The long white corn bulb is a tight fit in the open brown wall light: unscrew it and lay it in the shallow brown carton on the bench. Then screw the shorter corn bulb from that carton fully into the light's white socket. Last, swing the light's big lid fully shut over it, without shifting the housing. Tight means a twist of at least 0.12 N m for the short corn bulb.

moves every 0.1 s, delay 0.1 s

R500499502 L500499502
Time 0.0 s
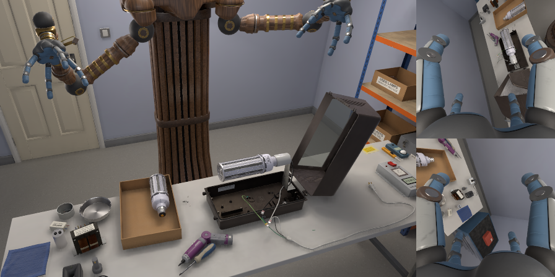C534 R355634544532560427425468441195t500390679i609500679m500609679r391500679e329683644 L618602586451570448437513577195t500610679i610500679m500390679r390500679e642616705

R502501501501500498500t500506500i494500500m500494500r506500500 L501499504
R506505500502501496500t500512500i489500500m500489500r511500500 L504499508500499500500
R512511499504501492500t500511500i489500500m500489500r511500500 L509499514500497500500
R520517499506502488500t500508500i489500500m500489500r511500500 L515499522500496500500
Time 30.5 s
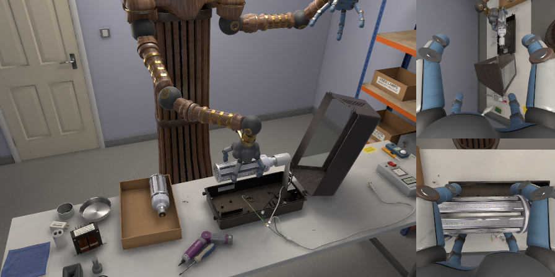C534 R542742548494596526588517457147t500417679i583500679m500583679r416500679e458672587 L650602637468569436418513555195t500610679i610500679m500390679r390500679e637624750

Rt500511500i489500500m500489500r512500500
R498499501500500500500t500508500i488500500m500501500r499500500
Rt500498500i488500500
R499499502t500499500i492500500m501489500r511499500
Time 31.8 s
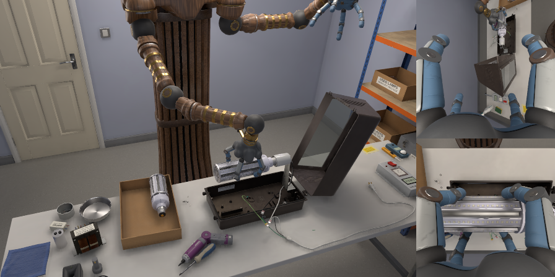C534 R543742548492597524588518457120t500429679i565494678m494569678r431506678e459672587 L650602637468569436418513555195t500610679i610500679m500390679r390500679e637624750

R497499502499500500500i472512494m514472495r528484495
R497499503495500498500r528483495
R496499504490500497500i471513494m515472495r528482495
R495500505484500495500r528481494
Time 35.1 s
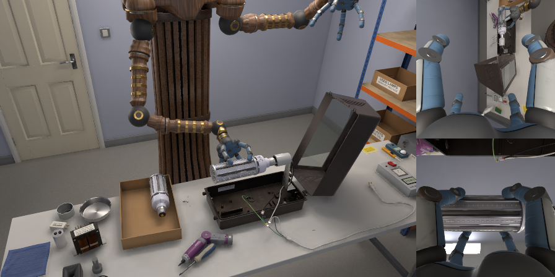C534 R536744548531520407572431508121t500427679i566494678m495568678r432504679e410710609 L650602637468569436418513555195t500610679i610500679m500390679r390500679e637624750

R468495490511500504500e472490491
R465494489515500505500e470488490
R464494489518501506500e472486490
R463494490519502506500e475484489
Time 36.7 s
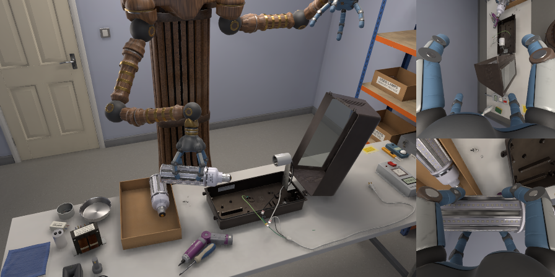C534 R478743536494592462557472423121t500427679i566494678m495568678r432505679e387700603 L650602636468569436418513555195t500610679i610500679m500390679r390500679e637624750

R457499497504520500500e492504508
R455501497502521500500e492507511
R454502498501522500500e491507513
R453503498500522500500e491508513
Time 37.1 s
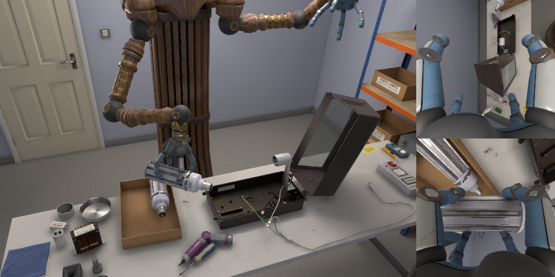C534 R459744534485595471530477408121t500427679i566494678m495568678r432504679e382703609 L650602637468569436418513555195t500610679i610500679m500390679r390500679e637624750

R454503498499522501500e492507513
R456505499500522501500e494507512
R457506499500522501500e496506511
R459509499500522500500e497506511
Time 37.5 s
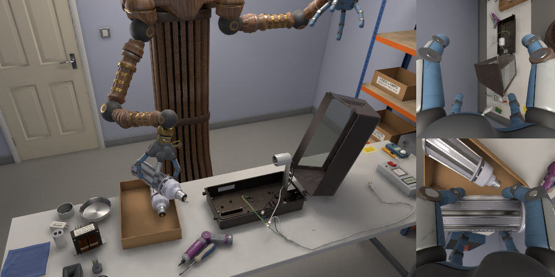C534 R439747533476595478498477403121t500428679i566494678m495568678r432505679e379707616 L650602637468569436418513555195t500610679i610500679m500390679r390500679e637624750

R461510499499522501500e499506509
R465512499499521501500e501506507
R469514500500519500500e502505506
R474516500500516500500
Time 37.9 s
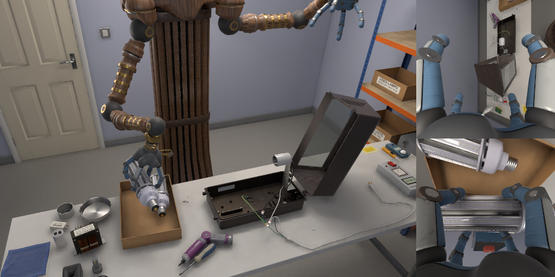C534 R423754532470594486467476408121t500428679i566494678m495568678r432504679e378710621 L650602637468569436418513555195t500610679i610500679m500390679r390500679e637624750

R479517500500512501500
R485515501499508501500
R490512501499505500500
R495507501
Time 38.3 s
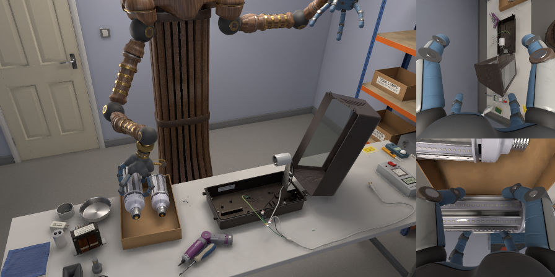C534 R415762532468594491452476415121t500428679i566494678m495568678r432504679e379713624 L650602636468569436418513555195t500610679i610500679m500390679r390500679e637624750

R497503501
R498500501
hold
hold
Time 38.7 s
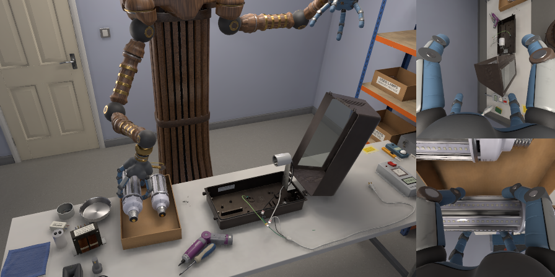C534 R414764532468594492452476416121t500428679i566494678m495568678r432504679e379713625 L650602637468569436418513555195t500610679i610500679m500390679r390500679e637624750

hold
R499502501500500501500
R499509501499500502500
R500518501499500503500e503500499
R501526501499500504500e505501498
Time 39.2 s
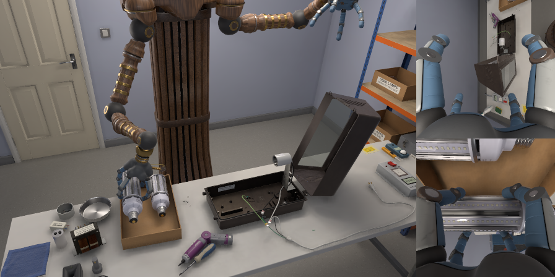C534 R414768532466594491452475416121t500428679i566494678m495568678r432505679e380713625 L650602637468569436418513555195t500610679i610500679m500390679r390500679e637624750

R501530501499500504500e507503500
R500530502499500503500e508504501
R500525502e507503501
R499520501e505502501
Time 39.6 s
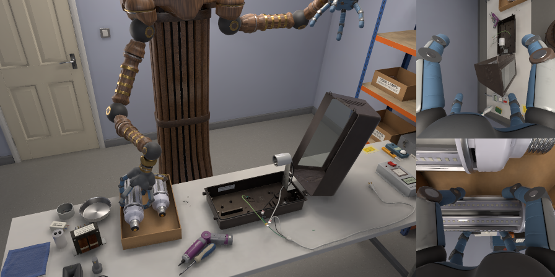C534 R414780532461592491453472416121t500427679i566494678m495568678r432505679e382715626 L650602636468569436418513555195t500610679i610500679m500390679r390500679e637624750

R499513501e503500500
R499508501
R499503502
R500500501t500515498i475515495m513477496r520486496
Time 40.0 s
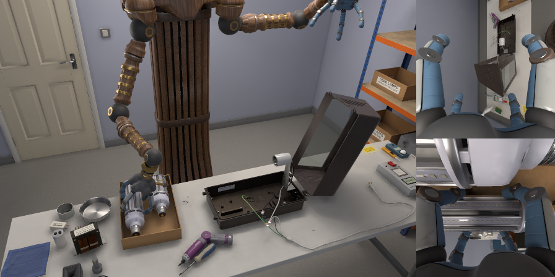C534 R414788532461592491453472416121t500427679i566494678m495568678r432504679e384716627 L650602637468569436418513555195t500610679i610500679m500390679r390500679e637624750

Rt500505500i492504500m504493500r506496500
Rt500499500i501500500m500501500r499500500
Rt500499500i501501500m501501500r499499500
Rt500498500i502502500m501502500r498499500
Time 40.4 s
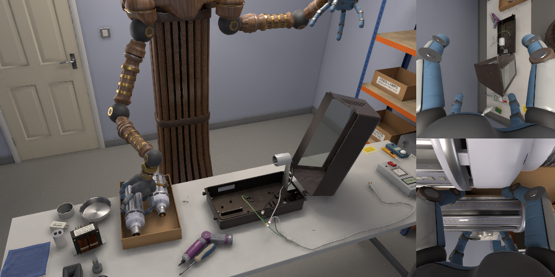C534 R414788532461592490453472416123t500426679i567492678m494569679r430506679e384716627 L650602637468569436418513555195t500610679i610500679m500390679r390500679e637624750

Rt500498500i502502500m501502500r498499500
Rt500494500i507502500m502507500r493498500
Rt500492500i512505500m504511500r491496500
Rt500493500i510505500m504507500r494496500
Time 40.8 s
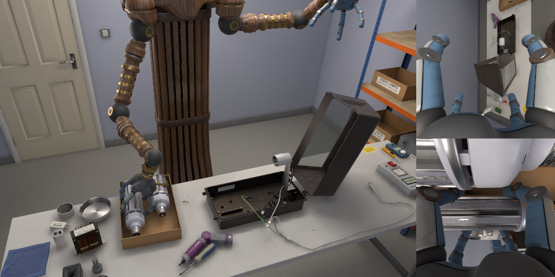C534 R414788532461592490453471416133t500422679i572495679m496574679r425504679e384715626 L650602637468569436418513555195t500610679i610500679m500390679r390500679e637624750

Rt500495500i505504500m503504500r496497500
Ri500502500m502502500r498498500
Rr499499500
Rt500500499i498502500m501500500
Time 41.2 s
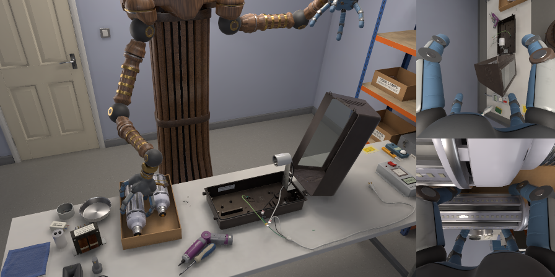C534 R414788532462592491454472416143t500416679i580498679m500579679r421500679e384715626 L650602637468569436418513555195t500610679i610500679m500390679r390500679e637624750

hold
Rt500501500i498503501
hold
Ri497502500
Rt500501500i497502500
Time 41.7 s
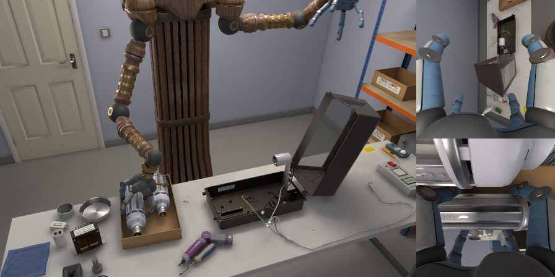C534 R414788532462592490454472416142t500418679i580500679m500579679r421500679e384715626 L650602637468569436418513555195t500610679i610500679m500390679r390500679e637624750

R499501501t500503500i498501500m500498500r502500500
Rt500507500i493500500m500492500r508500500
Rt500509500i488500500m500487500r513500500
Ri490500500m500490500r510500500
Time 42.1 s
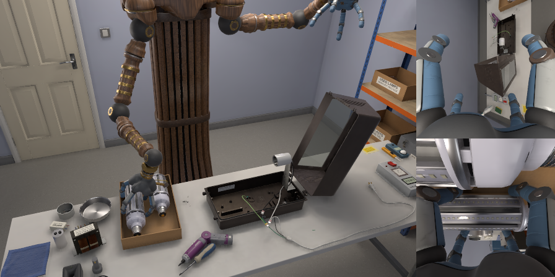C534 R414788532462592490454472416131t500423679i576499679m500574679r427500679e384716627 L650602637468569436418513555195t500610679i610500679m500390679r390500679e637624750

Rt500502500i496501500m500496500r503499500
R499499500t500499500i500502500m501501500r499498500
R499498500i501502500m502502500r497498500
R500495501i500501500m501501500r499499500
R502491502t500501500i499500500m500499500r502501500
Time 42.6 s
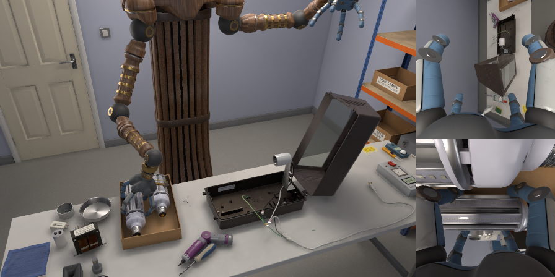C534 R415787532462592490454472416132t500422679i576499679m500574679r425500679e384716626 L650602637468569436418513555195t500610679i610500679m500390679r390500679e637624750

R505485503500500499500t500499500i500499500m499499500r501501500
R508477504500500497500i501500500m499501500r499501500
R510471505501501493500t500497500i503500500m500505500r495500500
R510470508503501488500t500497500i504501500m500506500r493500500e495499500
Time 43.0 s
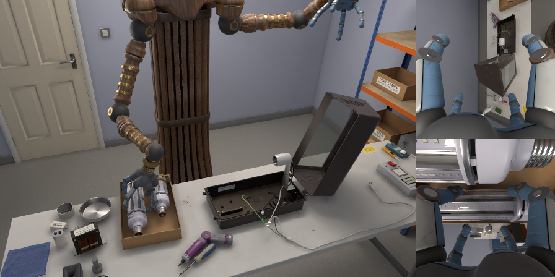C534 R419778534466594491452474416134t500421679i577499679m499575679r425501679e384716627 L650602637468569436418513555195t500610679i610500679m500390679r390500679e637624750

R510472510505500484500t500498500e493500504
R509475512505500481500r497499500e496503508
R509481516505501481500m501501500e499506513
R508486518505501481500e501507516
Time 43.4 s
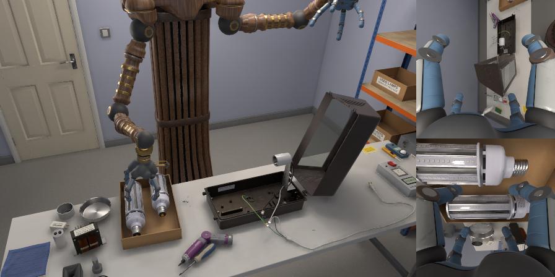C534 R424768539492600497447493415140t500420679i580500679m500579679r420500679e382718632 L649602637468569436418513555195t500610679i610500679m500390679r390500679e637624750

R509492520505501480500e504509519
R509497521505501480500m500501500
R509504521505501481500
R509512519505500482500
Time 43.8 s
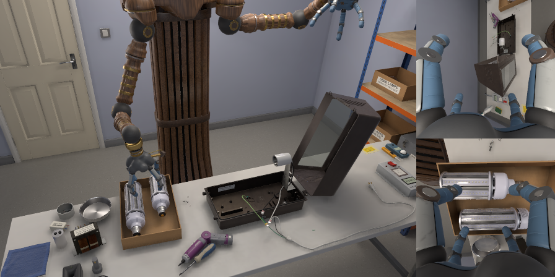C534 R430766548521598503448514416141t500419679i580500679m500580679r420500679e385723642 L650602637468569436418513555195t500610679i610500679m500390679r390500679e637624750

R508515514505500485500
R506514509503500490500
R503510505501500495500
hold
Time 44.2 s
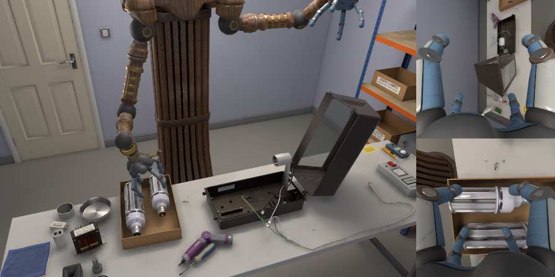C534 R434772552536593508451526417141t500419679i580500679m500580679r420500679e389725648 L650602637468569436418513555195t500610679i610500679m500390679r390500679e637624750

hold
hold
R501504502
R504510503500501500500
R508517503
